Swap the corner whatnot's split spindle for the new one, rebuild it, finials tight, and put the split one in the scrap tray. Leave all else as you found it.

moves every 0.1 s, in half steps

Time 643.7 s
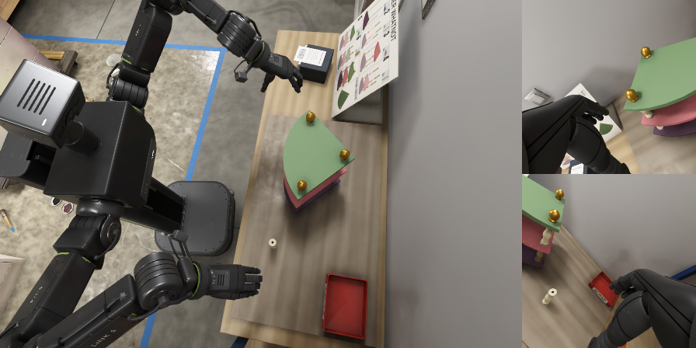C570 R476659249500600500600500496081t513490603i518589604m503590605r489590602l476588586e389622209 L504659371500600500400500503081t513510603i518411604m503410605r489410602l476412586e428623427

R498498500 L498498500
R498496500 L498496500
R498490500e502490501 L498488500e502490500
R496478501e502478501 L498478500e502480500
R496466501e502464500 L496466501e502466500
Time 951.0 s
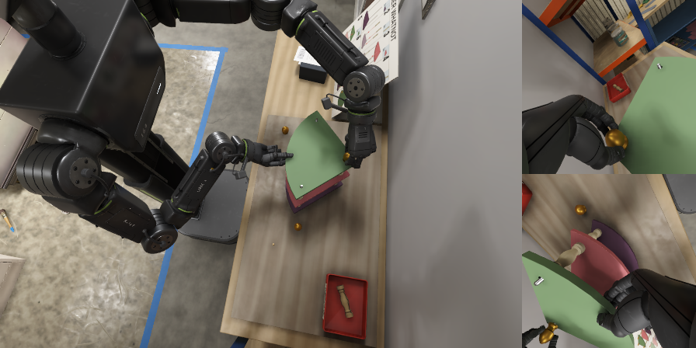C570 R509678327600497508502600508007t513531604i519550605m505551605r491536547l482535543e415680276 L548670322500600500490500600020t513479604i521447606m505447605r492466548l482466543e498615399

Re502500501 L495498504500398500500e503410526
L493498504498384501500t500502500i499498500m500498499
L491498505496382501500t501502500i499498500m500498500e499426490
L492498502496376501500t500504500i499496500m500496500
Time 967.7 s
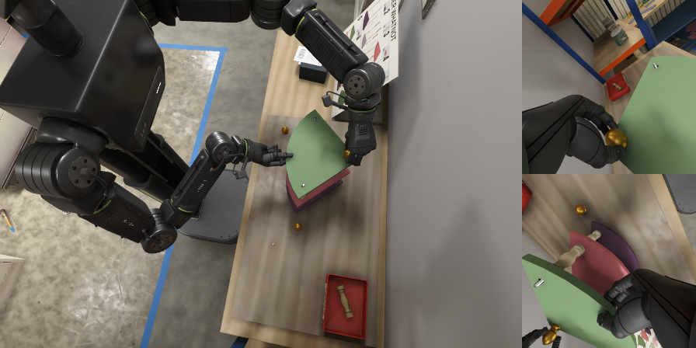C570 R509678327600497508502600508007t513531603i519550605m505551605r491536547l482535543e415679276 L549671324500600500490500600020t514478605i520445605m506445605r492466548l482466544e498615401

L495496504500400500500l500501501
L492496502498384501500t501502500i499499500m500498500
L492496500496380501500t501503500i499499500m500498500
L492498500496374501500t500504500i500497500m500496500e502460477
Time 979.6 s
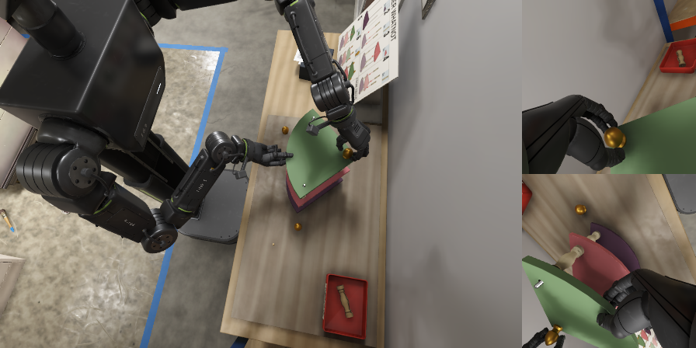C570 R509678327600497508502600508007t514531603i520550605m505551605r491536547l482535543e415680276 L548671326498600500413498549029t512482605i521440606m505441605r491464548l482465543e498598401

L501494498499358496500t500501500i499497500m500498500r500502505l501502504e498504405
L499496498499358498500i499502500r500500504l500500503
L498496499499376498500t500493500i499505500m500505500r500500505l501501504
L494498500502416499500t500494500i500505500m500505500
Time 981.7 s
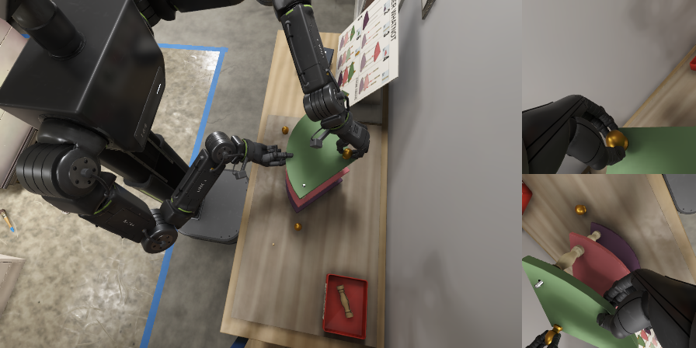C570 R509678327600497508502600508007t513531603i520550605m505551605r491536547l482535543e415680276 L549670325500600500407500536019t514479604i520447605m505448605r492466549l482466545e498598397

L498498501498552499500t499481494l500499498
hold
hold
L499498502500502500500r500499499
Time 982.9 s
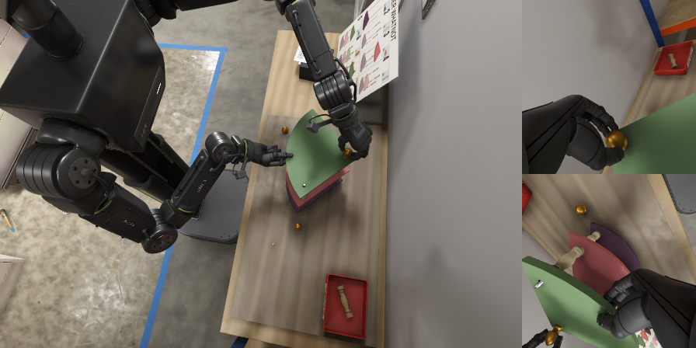C570 R509678327600497508502600508007t513531603i520550605m505551605r491536547l482535543e415680276 L549670325500600500426500567019t512479604i520448605m505448605r492464547l482465543e498598403

L498498501499566498500t500483495i498508497m500509496
L496498501498564499500t500481494i498509497m499510496
L496498501498550499500
hold
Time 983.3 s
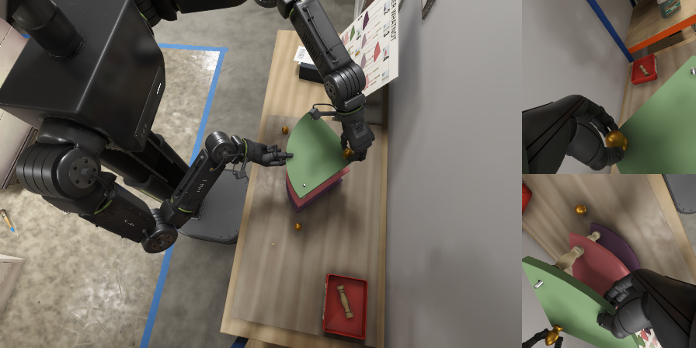C570 R509678327600497508502600508007t513531603i520550605m505551605r491536547l482535543e415680276 L548670325500600500451501587019t512479604i520448605m505448605r492464547l482465543e498604405

hold
L498498501500504500500
hold
hold
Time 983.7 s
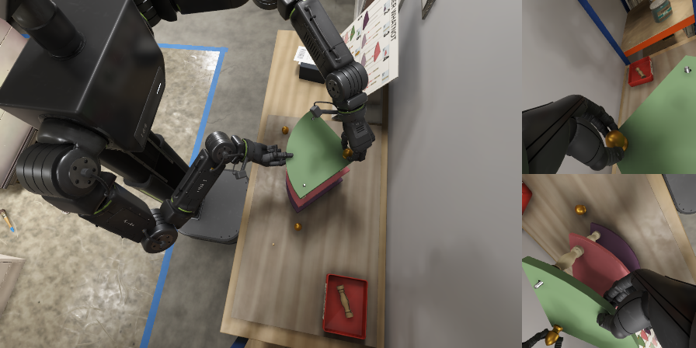C570 R509678327600497508502600508007t513531603i520550605m505551605r491536547l482535543e415680276 L548670325500600499454501589019t512479604i520447605m505448605r492464547l482465543e498606406

hold
L497498503500466500500t500489498i499505499m500505498
L497498505500432500500t500499500i500501500m500501500
L496500507501400502500t500501500i500499500m500499500e500448477
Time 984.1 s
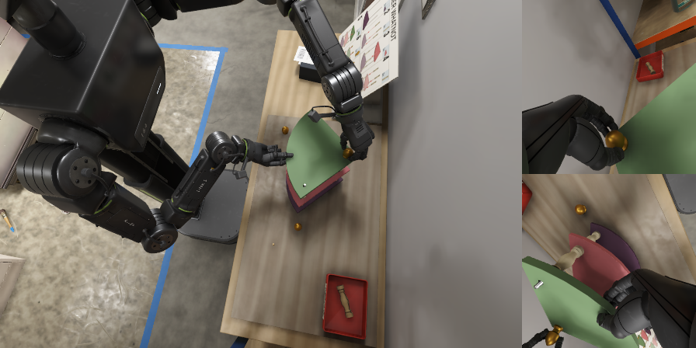C570 R509678327600497508502600508007t513531603i520550605m505551605r491536547l482535543e415680276 L549670326500600500442500581020t512480604i520447606m505447606r492464547l482465543e498603405

L495500505500382500500t500502500i500499500m500499500
L497500505500368500500t501502500i500498500m500499500
L499498502499362498500t500503499i499498499m500499499
L498496501499360496500t500504500i499497499m500497499e499508407
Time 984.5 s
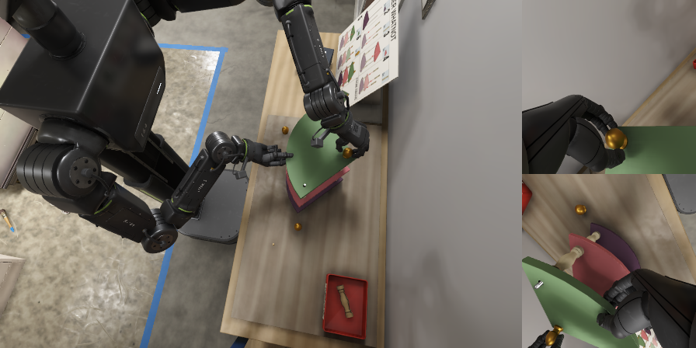C570 R509678327600497508502600508007t513531603i520550605m505551605r491536547l482535543e415680276 L549671326499600500402499518026t512482604i520443605m505444606r492464547l482465543e498598398

L496496501499360498500t500502500i499495499m500494499r500501501l500500502
L494496500501384498500t501495501i500504500m501505500r500502509l501503507e490508397
L494498500502424499500i501504500m501505500
L494498500502462499500t501494500i501504500m500505500
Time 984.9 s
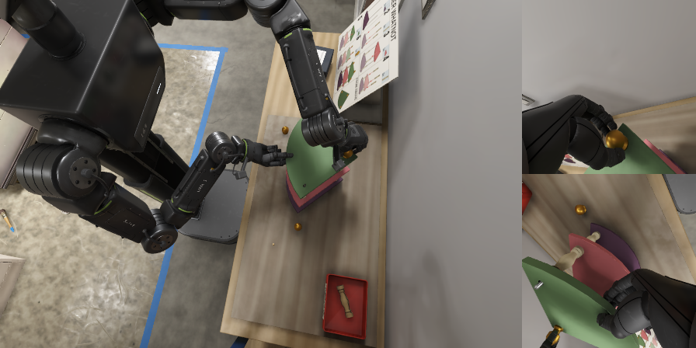C570 R509678327600497508502600508007t513531603i520550605m505551605r491536547l482535543e415680276 L549671326500600499408500461023t512480605i520445605m506446605r492466555l482468549e497600384

R496498501 Lt501499500i500504500m500505500l500500502
Li500504500m500501499
Lt500498499i500501500
Lt501489498i499502499m500503498r500500499l500500499
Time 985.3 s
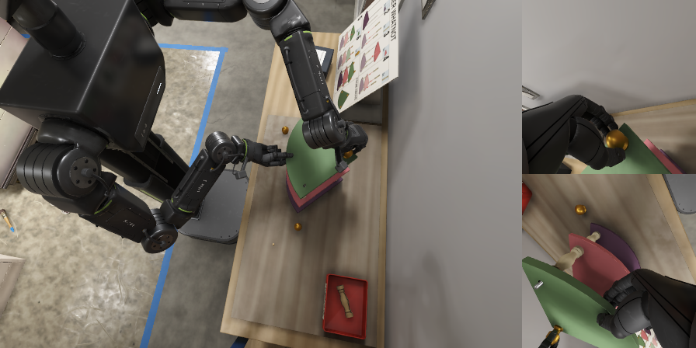C570 R509678327600497508502600508007t513531603i520550605m505551605r491536547l482535543e415680276 L549671327500600500410500457022t512481605i520446605m506446605r492466556l482467550e497600382

Lt501482495i499505498m499507497r500500497l500500498
L496498501500504500500t502484496l501500498
L498498501500526500500i499506498l501500498
L500498500500554500500i499507498m500507498r500500498l501499498
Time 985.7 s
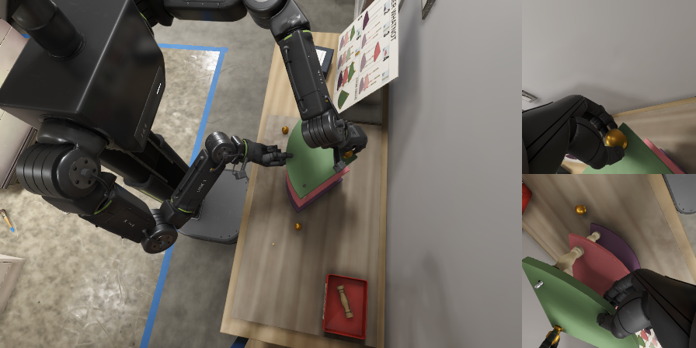C570 R509678327600497508502600508007t513531603i520550605m505551605r491536547l482535543e415680276 L548671326500600500408500460020t513478604i520446605m505447605r492466553l483467548e497600383

L501498502500574500500t501485496r500500498e506484559
L501498502500584500500t501484495r500500498l500500498e507496569
L499498502500588500500t500481494i499508497m500507497r500500498l500500498e506508573
L498498501499590498500t500479494m500508497r500500498
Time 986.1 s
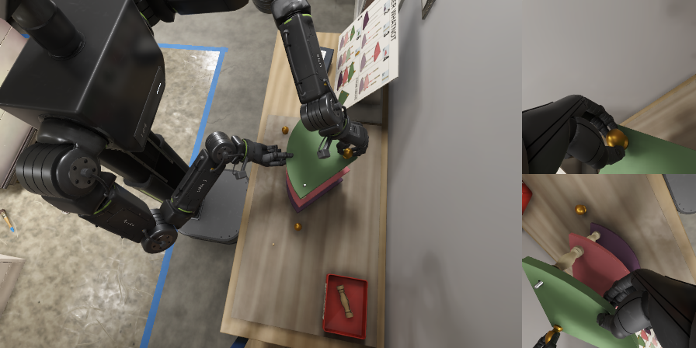C570 R509678327600497508502600508007t513531603i520550605m505551605r491536547l482535543e415680276 L549671326500600500400500508019t513478604i520446605m505448605r492466550l482467546e498598392

L498498501498590499500r500500498l500500498
L498496501498584499500i498509498r500500498
L498496501498562499500l500499498
hold
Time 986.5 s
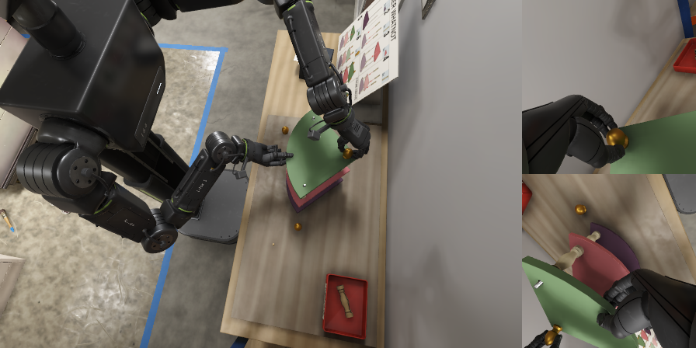C570 R509678327600497508502600508007t513531603i520550605m505551605r491536547l482535543e415680276 L549671326500600500412500548019t514478605i520445605m505447605r492466548l482466544e498600402

L498498501500514500500t499481494i499511497r499499499
hold
hold
hold
Lt497481494r500499499l500499500
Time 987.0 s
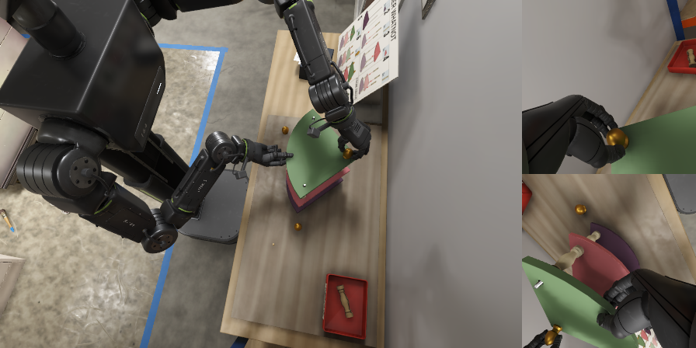C570 R509678327600497508502600508007t513531603i520550605m505551605r491536547l482535543e415680276 L549671326500600500414500551019t514478605i520445605m505448605r491465548l482466543e498600403

hold
Rt501508497i499495498m500496498 Lt498490497i499505498m500504498
Rt501500500i500499500m500499500 Lt501500500i500500501m500501500r500501500l500501500
Rt500499500i500501500m500501500 Lt501501500i500499500m500499500
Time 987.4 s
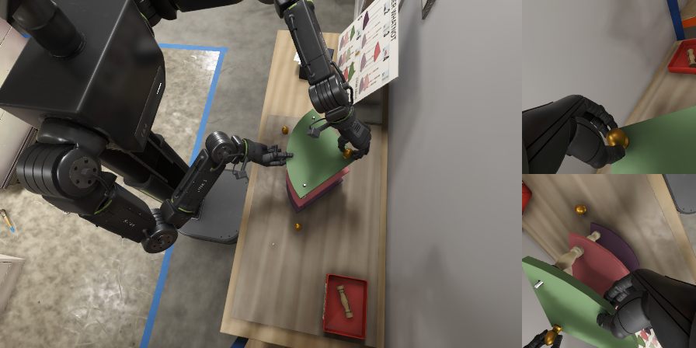C570 R509678327600497508502600508009t513530603i520551605m505552605r491536547l482535543e415680276 L549671326500600500414500551020t514478605i520445606m505447605r491464547l482465543e498600403

Rt500498500i500502500m500502500 L496498501t500501500i500498500m500498500
Rt500498500i500502500m500502500 Lt500502500i500498500m500498500
Rt500497500i500502500m500502500 Lt500502500i500497500m500497500
Rt500491501i500508500m500508500r500499503l500499503 Lt499507500i500493500m500490500r500500503l500500502
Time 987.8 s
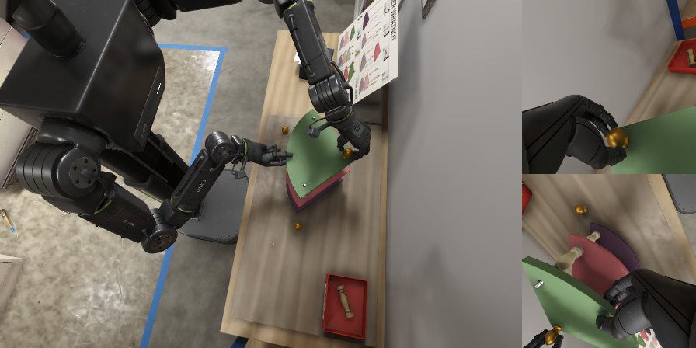C570 R509678327600497508502600508014t513528603i520553605m505554605r491536547l482535543e415680276 L549670326500600500414500551025t514481605i521442606m505445605r491465547l481466543e498600403

R498500501t500489501i500510500m500509500 Lt499508500i500491500m500489500l501501502
Rt499490501r500498506l500498505 Lr500501506l501501505
Rr500500503
Rr500500503l500500502 Lt499501500
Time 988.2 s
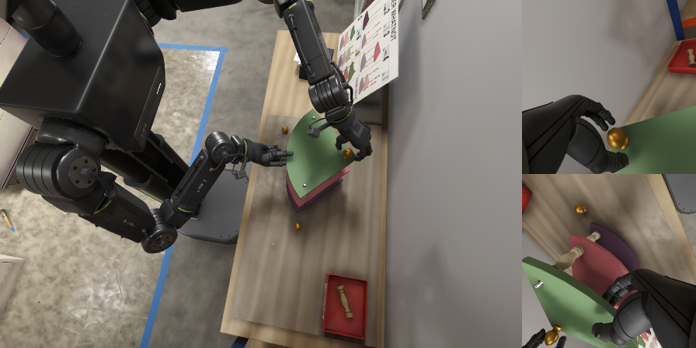C570 R509678327600497508502600508032t513518605i520562605m506563605r492534551l482533547e415680276 L549671326500600500414500551041t513488605i521434606m505434606r492466552l482467546e498600403

Rr500500502l501500501 Lr500500502l500500502
Rt500499500l501500501
Rr500500502 Lr500500502
Rl500500501 Ll500500501
Rr500500501l500500501
Rr500499501
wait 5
R499498502
hold
